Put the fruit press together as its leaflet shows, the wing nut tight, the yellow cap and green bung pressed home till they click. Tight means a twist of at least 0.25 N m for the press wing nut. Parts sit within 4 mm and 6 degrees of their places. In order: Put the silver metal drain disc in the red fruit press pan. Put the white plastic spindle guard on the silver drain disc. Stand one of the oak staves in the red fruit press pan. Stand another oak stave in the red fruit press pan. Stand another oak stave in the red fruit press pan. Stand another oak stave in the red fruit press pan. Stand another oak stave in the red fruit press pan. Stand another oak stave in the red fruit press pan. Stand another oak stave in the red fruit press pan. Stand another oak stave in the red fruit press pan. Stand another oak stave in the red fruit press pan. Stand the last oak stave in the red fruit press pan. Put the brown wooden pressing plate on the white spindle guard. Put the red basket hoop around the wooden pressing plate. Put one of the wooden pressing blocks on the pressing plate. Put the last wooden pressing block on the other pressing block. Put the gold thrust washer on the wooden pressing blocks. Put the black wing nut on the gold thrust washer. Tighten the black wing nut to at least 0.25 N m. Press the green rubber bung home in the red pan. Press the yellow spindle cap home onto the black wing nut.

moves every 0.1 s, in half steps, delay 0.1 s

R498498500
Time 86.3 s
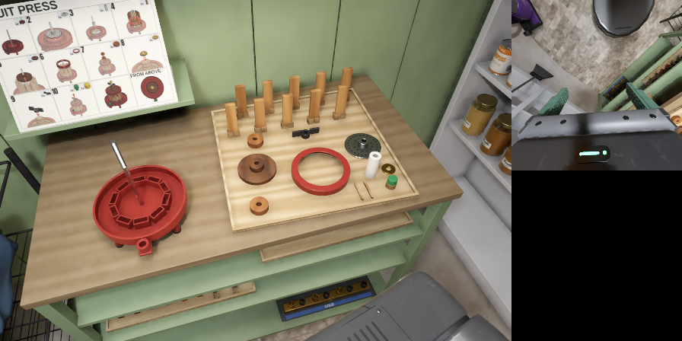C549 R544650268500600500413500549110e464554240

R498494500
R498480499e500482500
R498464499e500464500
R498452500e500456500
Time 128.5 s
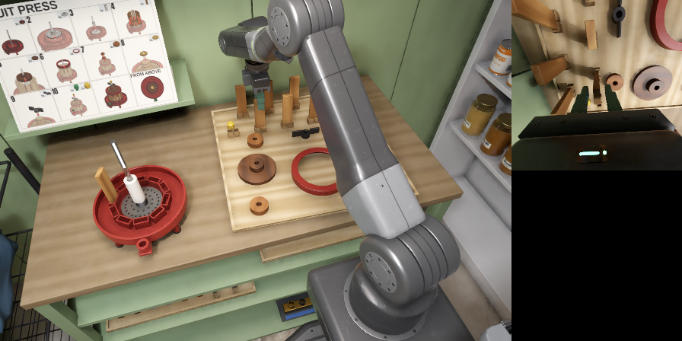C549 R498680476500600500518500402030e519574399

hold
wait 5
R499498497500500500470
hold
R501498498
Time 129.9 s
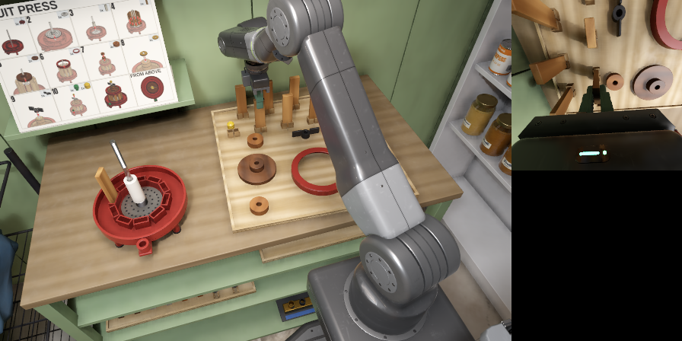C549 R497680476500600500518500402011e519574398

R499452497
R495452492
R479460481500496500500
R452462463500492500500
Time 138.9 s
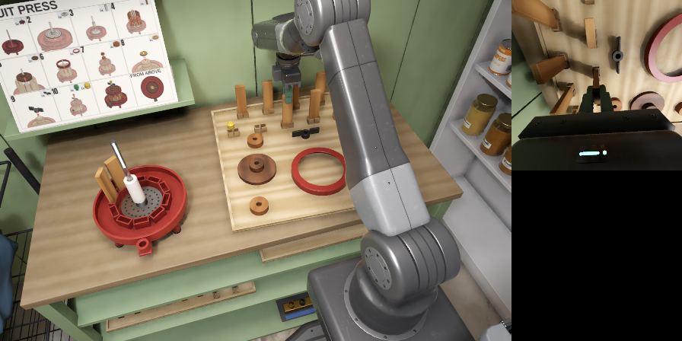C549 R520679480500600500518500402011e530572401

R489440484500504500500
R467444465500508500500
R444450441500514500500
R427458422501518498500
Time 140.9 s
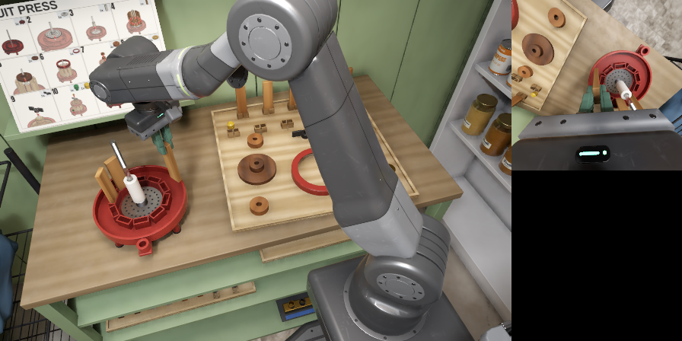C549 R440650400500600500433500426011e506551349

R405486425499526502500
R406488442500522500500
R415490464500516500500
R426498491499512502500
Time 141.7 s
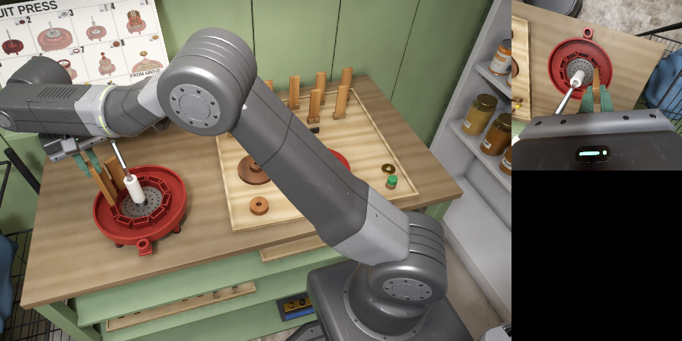C549 R404651386501600500415500447011e483567346

R495546504
R503526499
R504508498
R504500498
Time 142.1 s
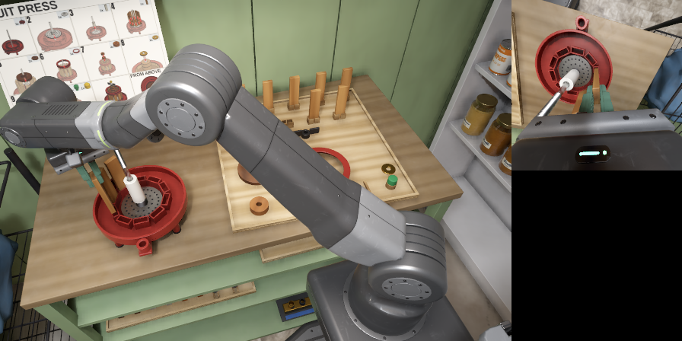C549 R401661388500600500415500447011e479572348

hold
hold
R503500499
R504502500500502500500
R504506500
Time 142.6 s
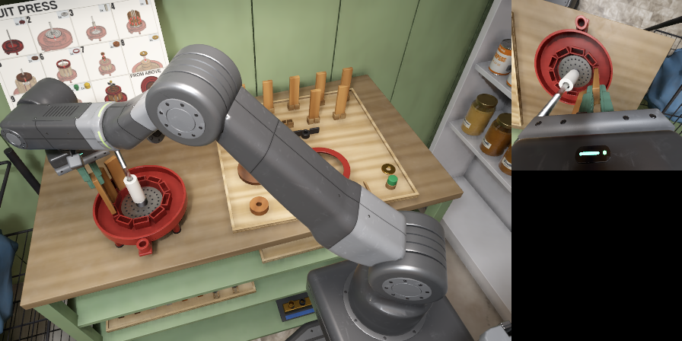C549 R401662388500600500415500447011e479572348

R503508499
R503510499
R503510499
R503508499
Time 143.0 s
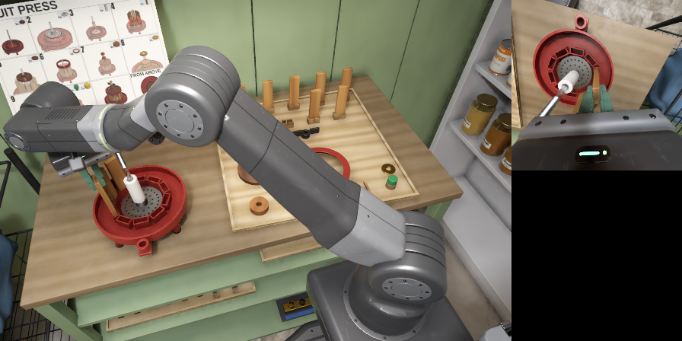C549 R401664388500600500415500448011e479573348

R503508499
R503508499
R503508499
R503508499
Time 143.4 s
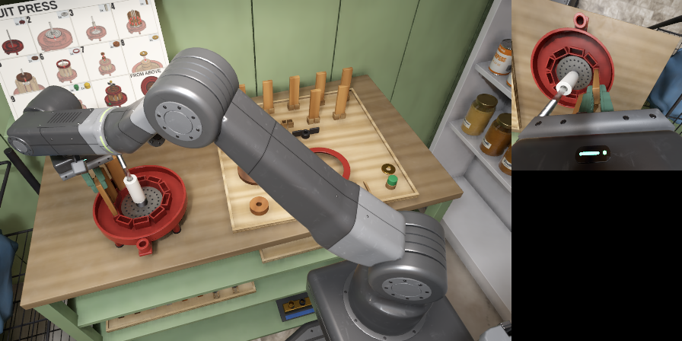C549 R401666388500600500415500448011e478574348

R501510498
R501510498
R504508498
hold
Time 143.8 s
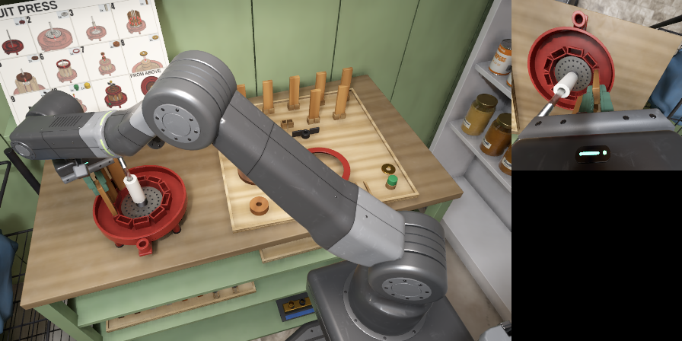C549 R401669388500600500415500448011e477575348

hold
R503498499
hold
R503498499500500500515
R503498499500500500513
hold
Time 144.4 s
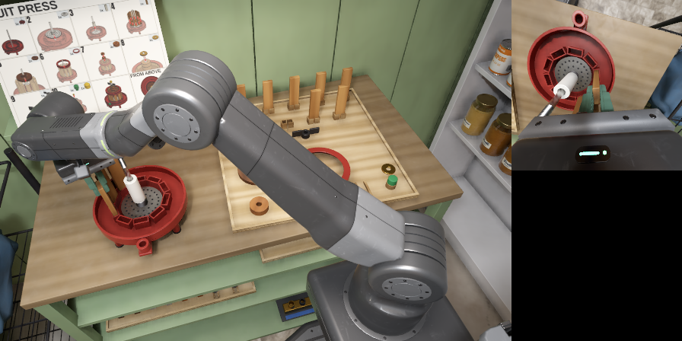C549 R401669388500600500415500448011e477575348

hold
R501494498
R501474498
R503448499
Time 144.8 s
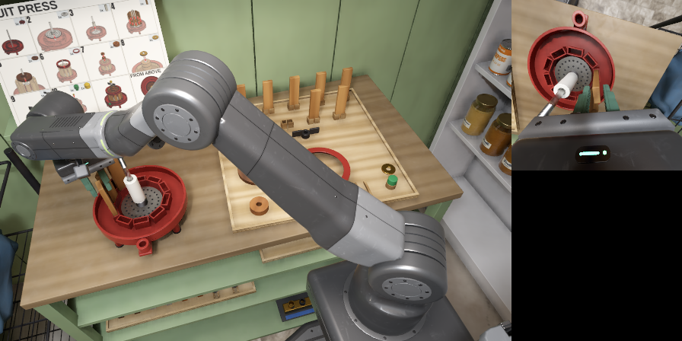C549 R401668388500600500415500448024e477575348

R505418508502496501500
R508402521500490500500
R514410548500488500500
R519430578500486500500
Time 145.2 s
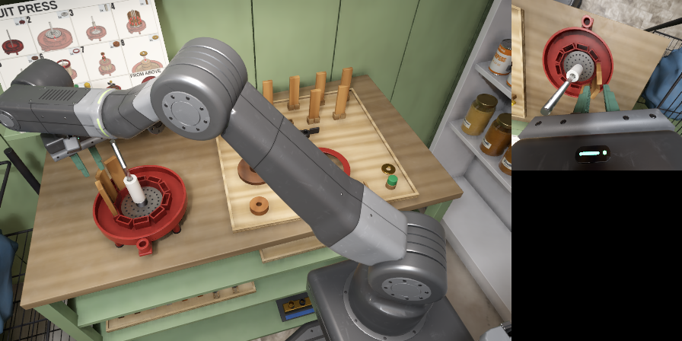C549 R402651392500600500417500444024e481570348

R525460603500482500500
R532488616500478500504
R549504614500476500500
R568510605500476500500
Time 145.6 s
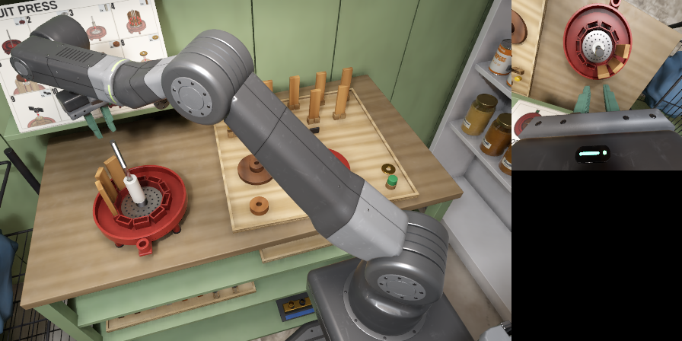C549 R408644415500600500427500432024e482573359

R587510593502476501500
R598512581503474499500
R605512571501472498500
R608512566500472500500
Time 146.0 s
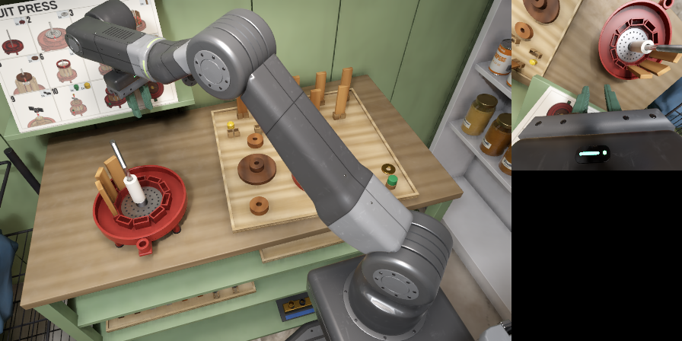C549 R427647435500600500441500419028e490571369

R612512561500472500500
R615512556500470500505
R617512553501470498500
R618512551503472499500
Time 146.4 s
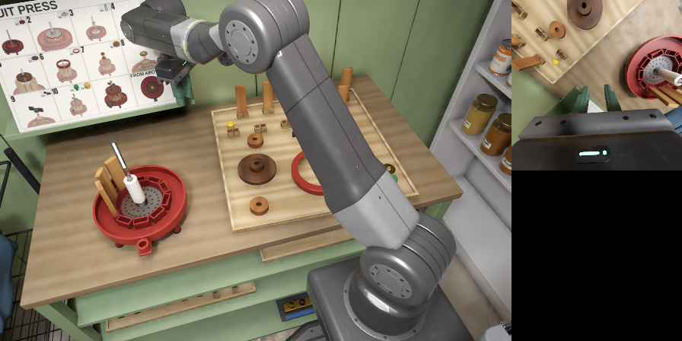C549 R452650449500600499461499408028e502565376

R619512547500472500500
R620512545500472500505
R620514545501472498497
R621512543501472498500
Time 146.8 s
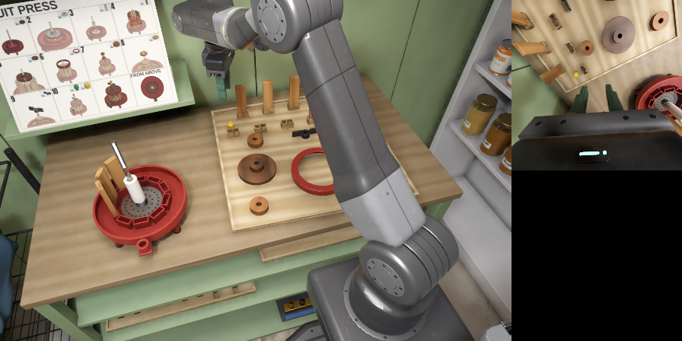C549 R478653459500600500482500402033e514561381

R621514543500474500500
R621516543500476500500
R618520544501478498500
R618522544501480498500
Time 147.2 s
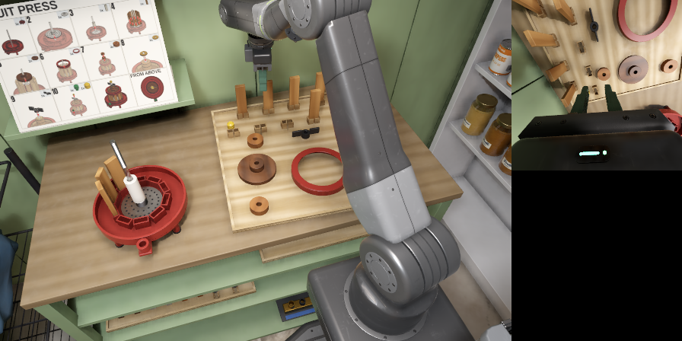C549 R504657469500600500501500400030e525560387

R619526542500480500500
R616528543502482501500
R608536541501488498500
R595546532501492498500
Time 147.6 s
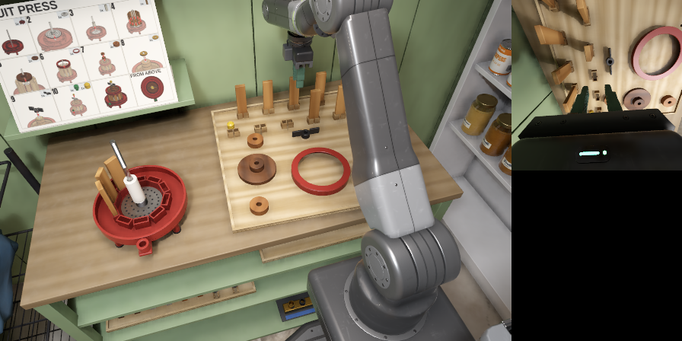C549 R530664479499600500515500401030e536563395

R562554520
R532556509
R511550502
R503538499
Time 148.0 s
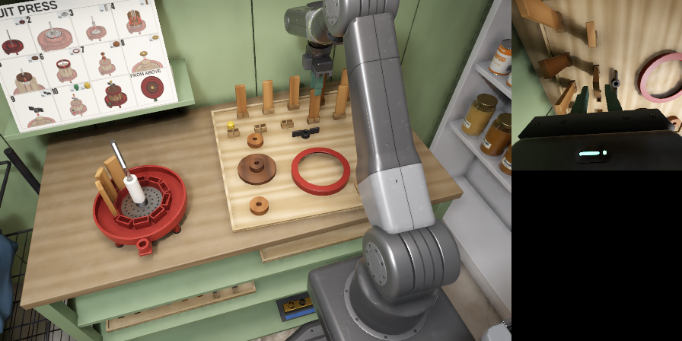C549 R542676483500600500518500402030e542570402

R499522497
hold
hold
hold
hold
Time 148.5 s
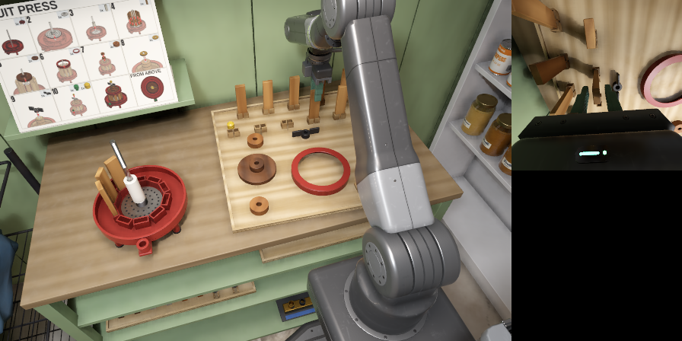C549 R542680483500600500518500402030e541572404

R501498498500500500470
hold
hold
hold
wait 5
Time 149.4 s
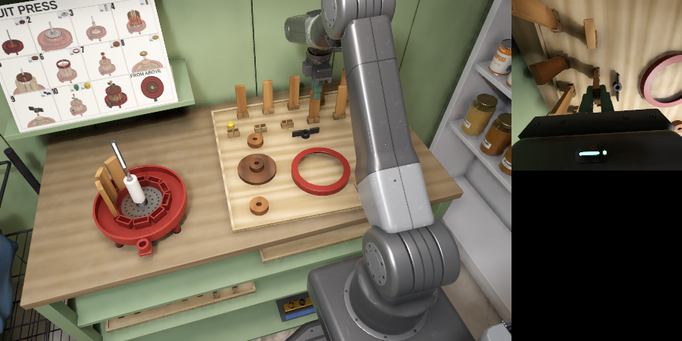C549 R542680483500600500518500402011e541572405

hold
R498494499
R498474499
R498454496
R492442490
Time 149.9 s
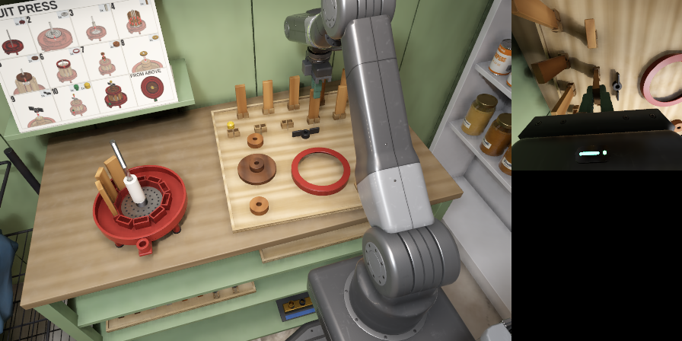C549 R542678484500600500518500402011e541571404

R475442483
R444446469
R415454452
R399460443500498500500
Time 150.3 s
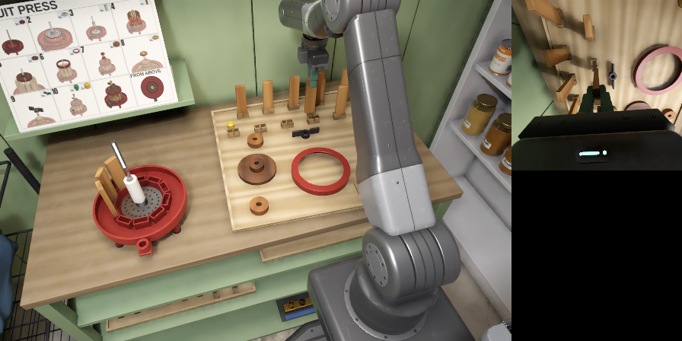C549 R535666480500600500518500402011e539565397

R394468440
R391474441499498502500
R391478441
R392480439500498500500
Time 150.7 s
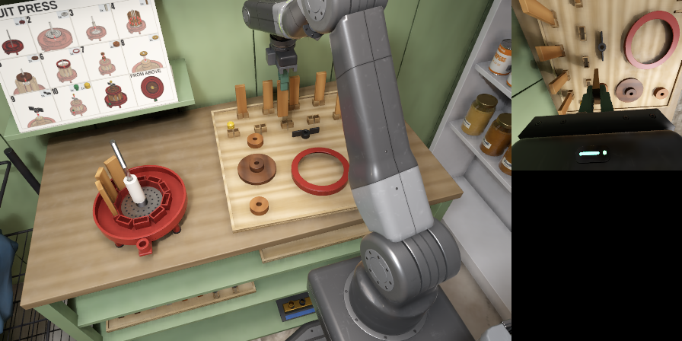C549 R512659468500600500519500402011e530558386

R390482438500498500500
R389482440
R391486441499498502500
R392486439
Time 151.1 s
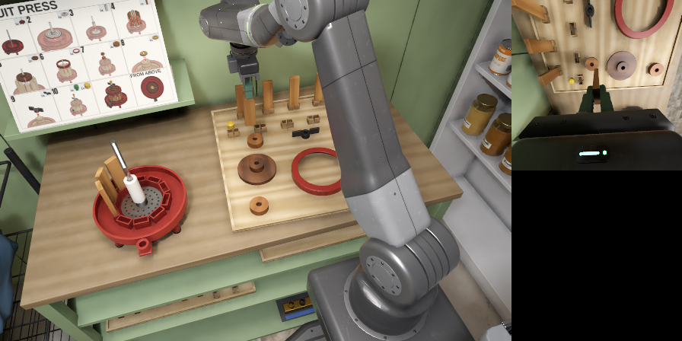C549 R487655455500600500520500402011e521556378

R392488439499498502500
R392488439500498500500
R392490439500498500500
R392492439
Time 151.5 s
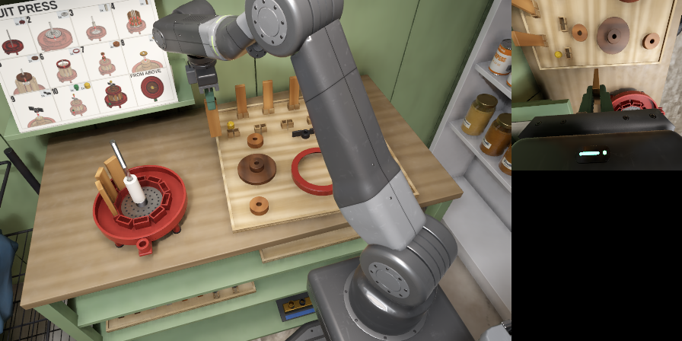C549 R463652442501600500521500402011e511557371

R392492439499498502500
R392496439
R392498439499498502500
R392504439
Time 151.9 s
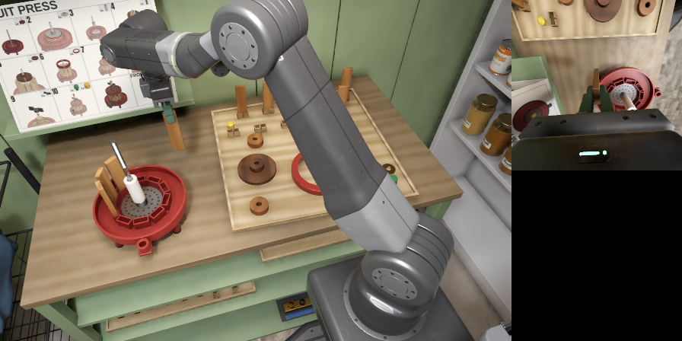C549 R438651428501600500522500403011e499562365

R397512442
R418524454
R443534467
R473538482
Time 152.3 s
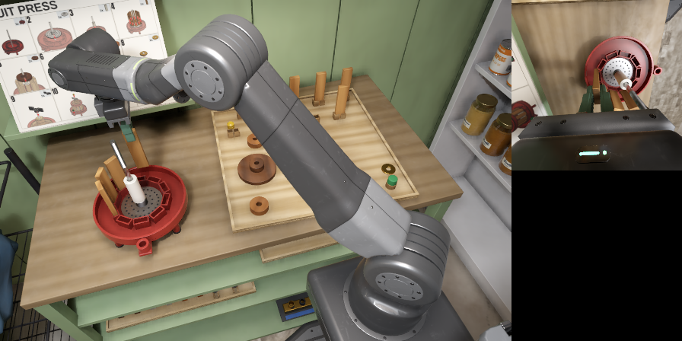C549 R416654417501600500523500403011e486571361

R492534493
R503518499
R503504499
hold
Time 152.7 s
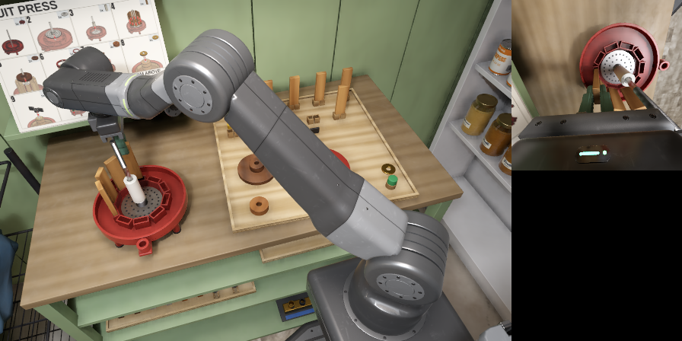C549 R412662414500600500523500403011e483574361

hold
R503498499500498500500
R504502500
R504506500
R504508498
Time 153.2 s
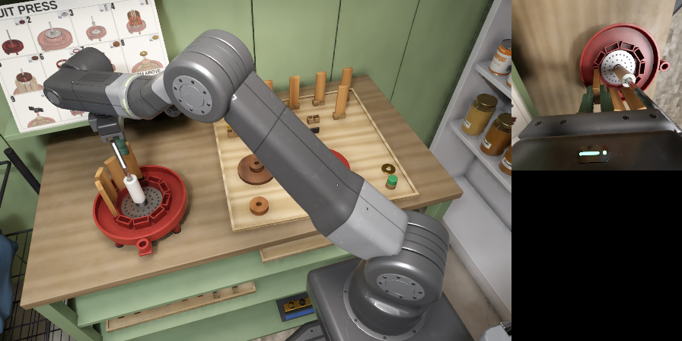C549 R412662415500600500524500403011e482574361

R504508498
R503508499
R503508499
R501510498
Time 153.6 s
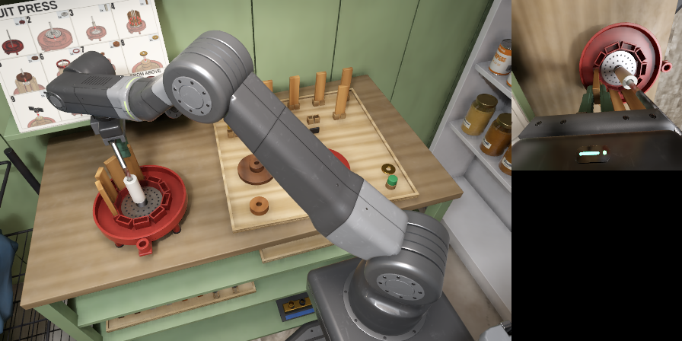C549 R412664415500600500524500403011e482575362

R502510497
R504508498
R503508499
R503508499
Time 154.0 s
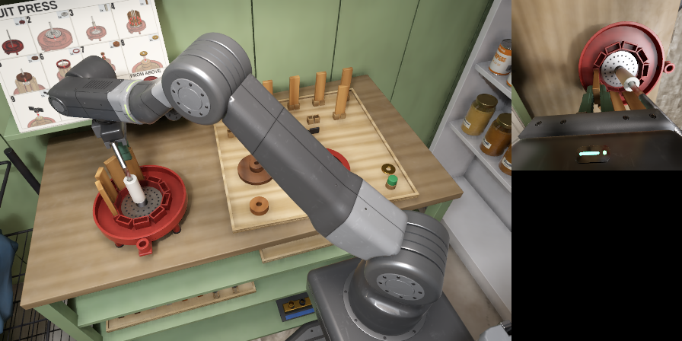C549 R412667415500600500524500403011e481576362

R503508499
R504508498
hold
R501500498
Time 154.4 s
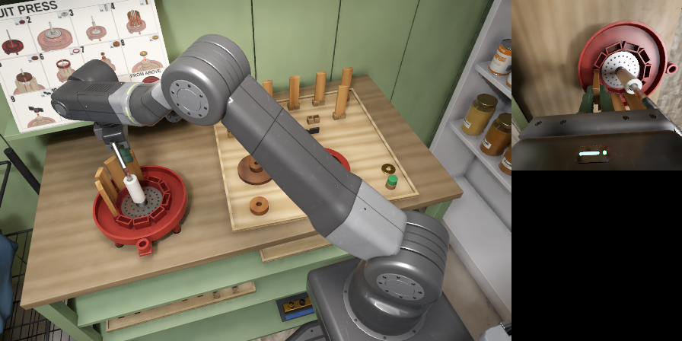C549 R412669415500600499524499403011e481577362

hold
hold
R501500498502500501515
R501500498502500501513
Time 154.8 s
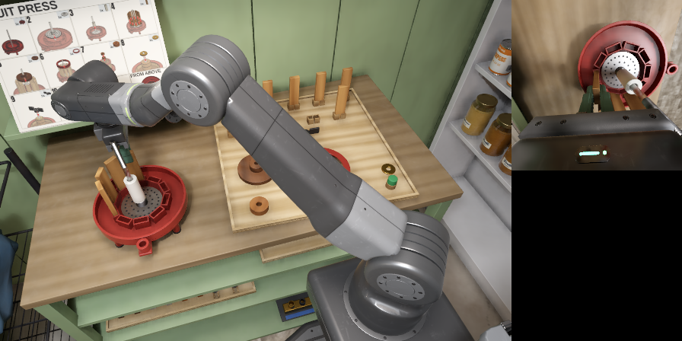C549 R412669415500600500524499403011e481577362

hold
R503500499
R503496499
R503476499
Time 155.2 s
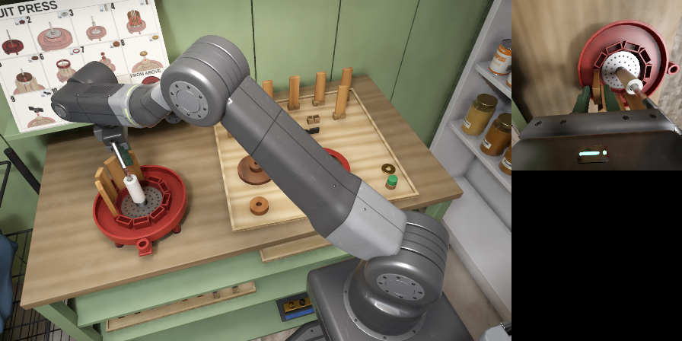C549 R412670415500600500524500403024e481577362

R503456499
R509452501
R519462504
R544472519
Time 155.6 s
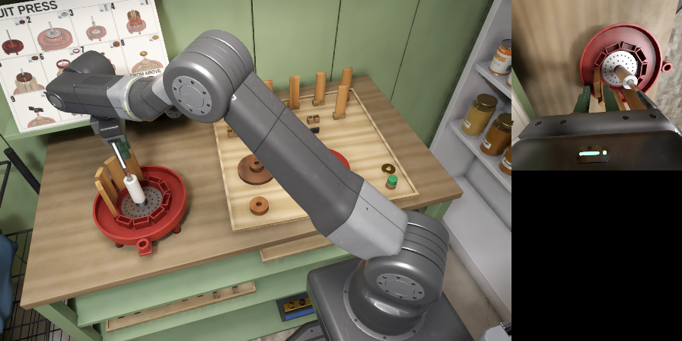C549 R412663415500600500524500403024e483574361

R573480534
R598486546
R613490553
R619494554500502500500
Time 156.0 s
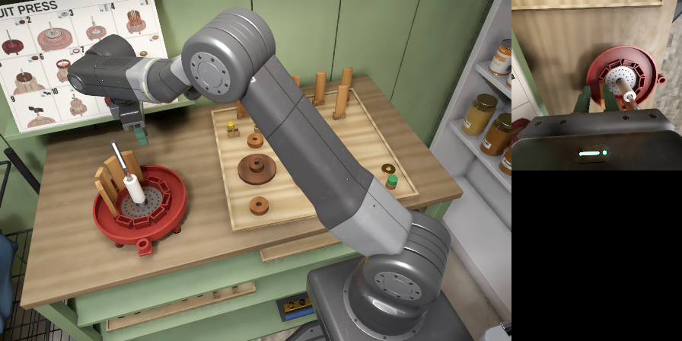C549 R427658422500600500524500403024e492566364

R619496554500502500505
R616498555
R616498555501502498503
R619500554
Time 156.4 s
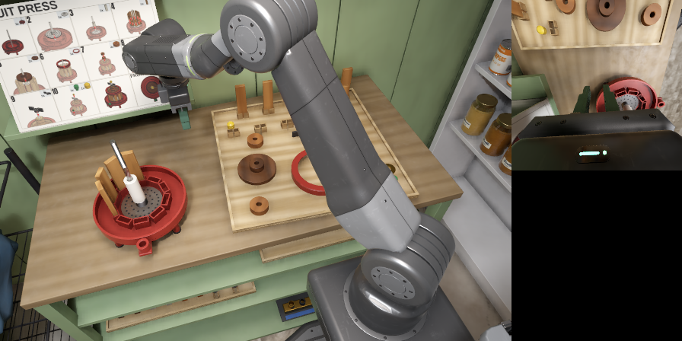C549 R452658434499600500523500403024e505559369

R618500556500502500500
R618500556500502500500
R616502555501502498500
R617502553501502498503
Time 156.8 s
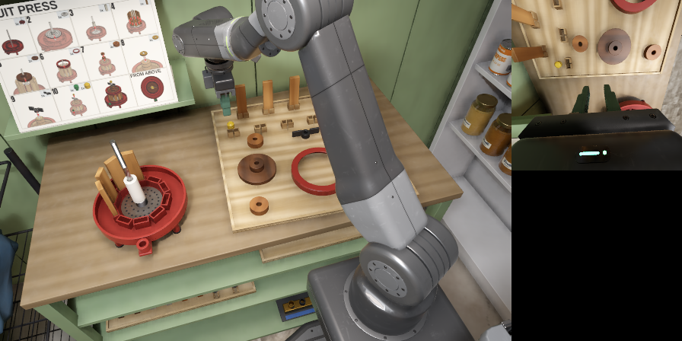C549 R478658447499600500522500402027e517556374

R618502556
R618504556500502500500
R616504555
R616506555501502498500
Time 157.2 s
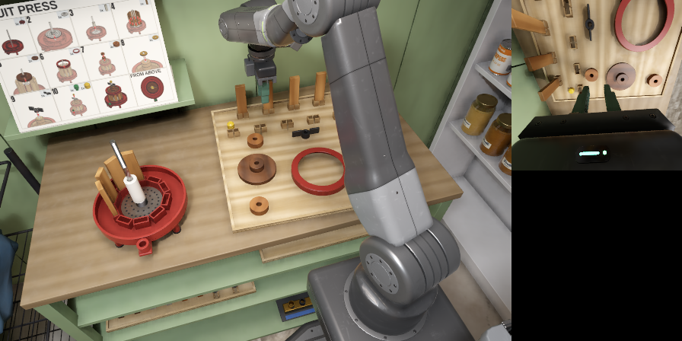C549 R504659459499600500520500402027e527556381

R616508555
R617510553501502498500
R616510555
R615516554500502500500
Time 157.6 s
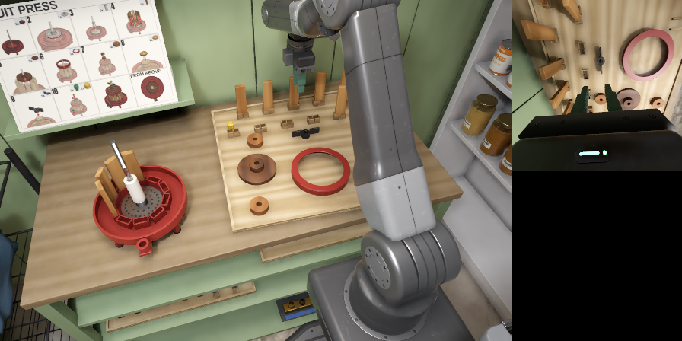C549 R530661471500600500519500402030e538559390

R613520553
R606526548
R595534544
R564544529
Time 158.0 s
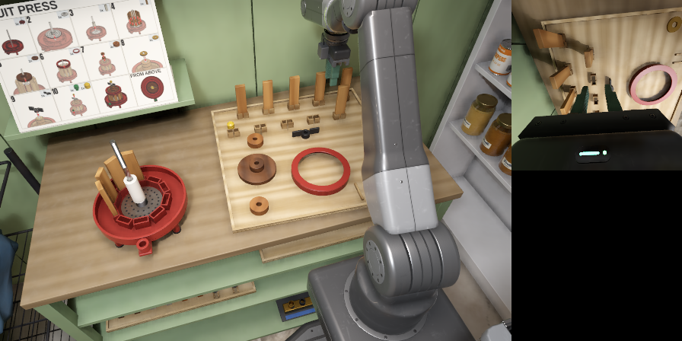C549 R555666483499600499518500402030e549566400

R531552514
R510548503
R501540498
R499524497
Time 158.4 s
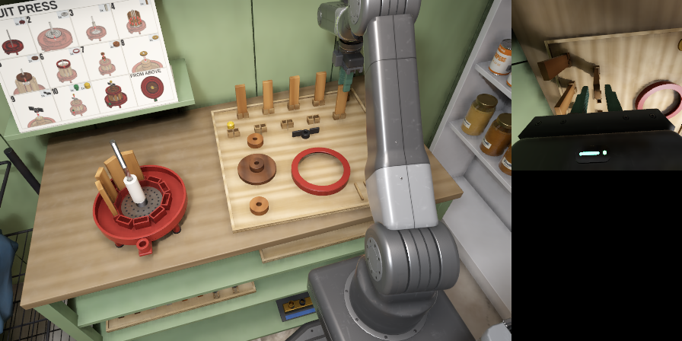C549 R564677488500600499518500402030e553573407

hold
hold
hold
hold
hold
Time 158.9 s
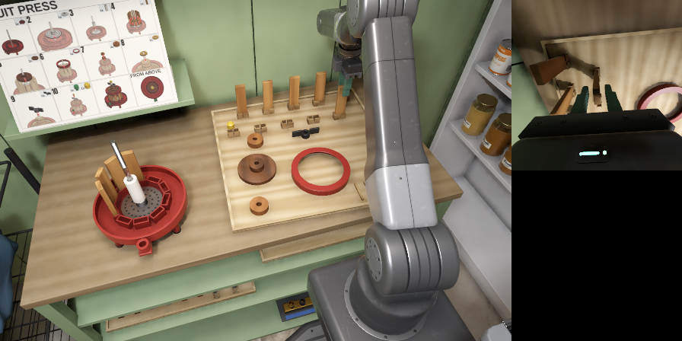C549 R564680488500600500518500402030e553574408

R497498498
hold
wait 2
R499498497500502500470
hold
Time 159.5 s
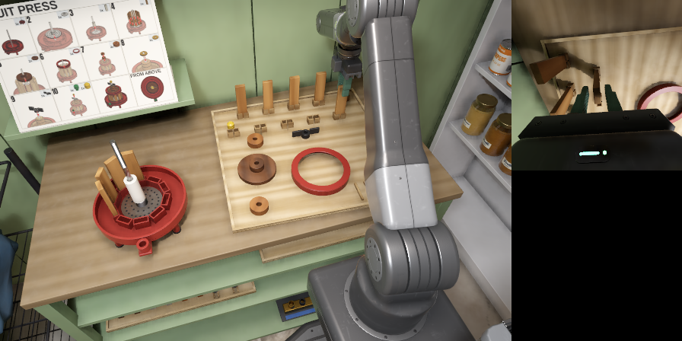C549 R564680488500600500518500402030e553574408

hold
hold
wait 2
R499488497
R499466497
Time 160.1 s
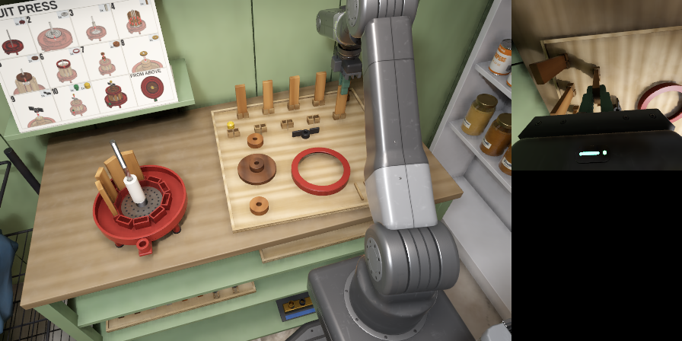C549 R564680488500600500517500402011e553574408

R496446495
R487440487
R466444471500502500500
R438450447500506500500
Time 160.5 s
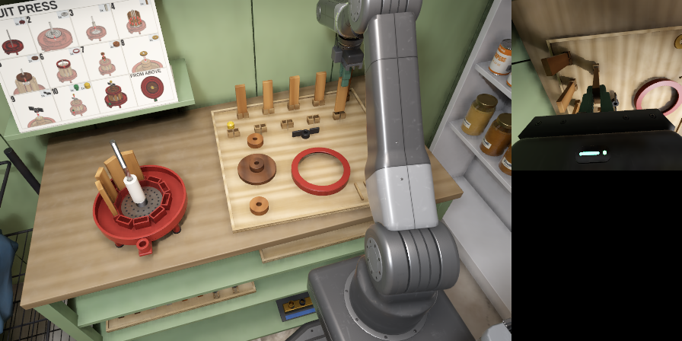C549 R562670487500600500517500402011e552570404

R416458430500508500500
R406466424500508500500
R402474422500508500500
R402478419500510500500
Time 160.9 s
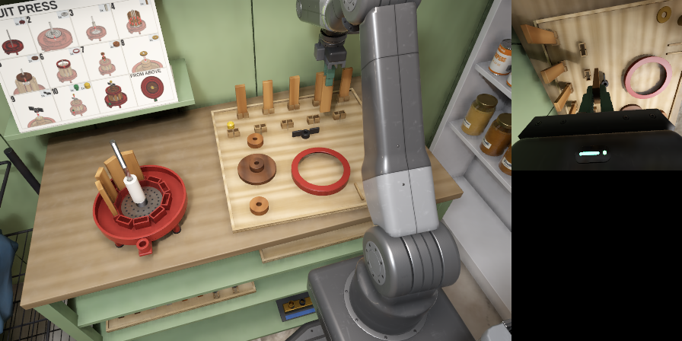C549 R546661473500600500512500401011e545558391

R402480419497512501500
R403484420499512502500
R402486419499512502500
R402486419500512500500
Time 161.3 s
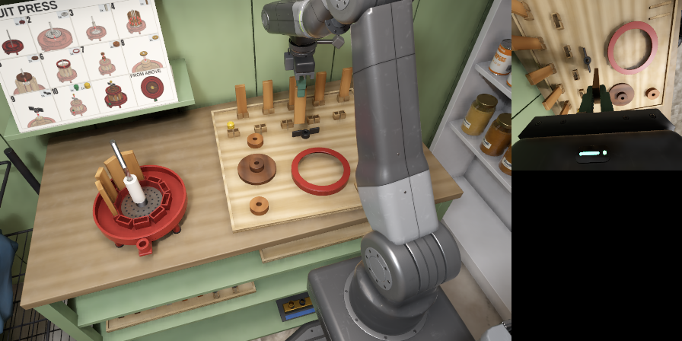C549 R524657456500600500504500400011e537550377

R402488419500512500500
R402490419499514502500
R403488420499514502500
R402488422499514502500
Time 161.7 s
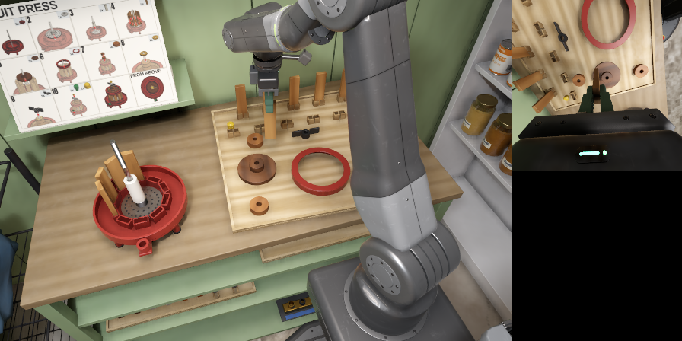C549 R502655438500600501494501400011e530546365

R401490421499514502500
R401490421499514502500
R400488422499512502500
R400488422500512500500
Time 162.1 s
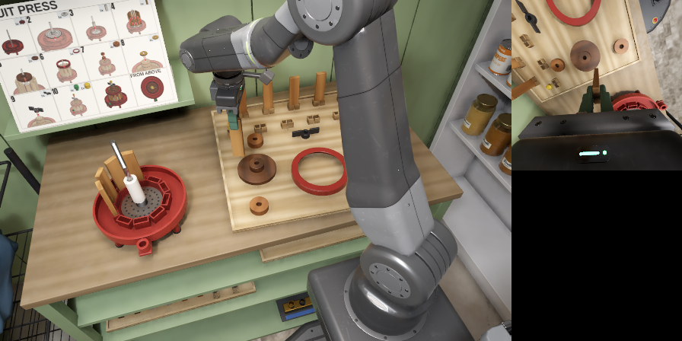C549 R479653421500600501483501402011e524545356

R399490424500512500500
R397490426499512502500
R398488428499512502500
R397488430499512502500
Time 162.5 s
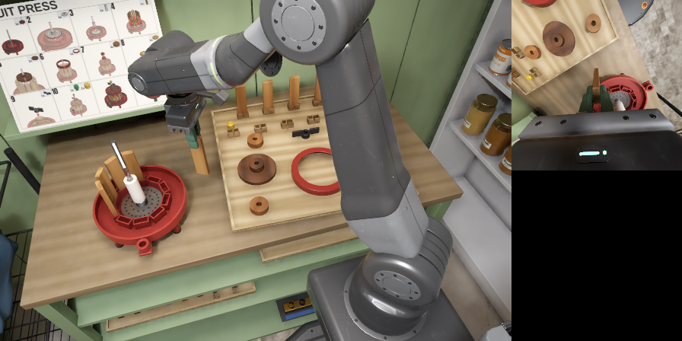C549 R457651405501600501474501404011e515546349

R393490433499510502500
R389490440499508502500
R390494447499508502500
R388504453499508502500
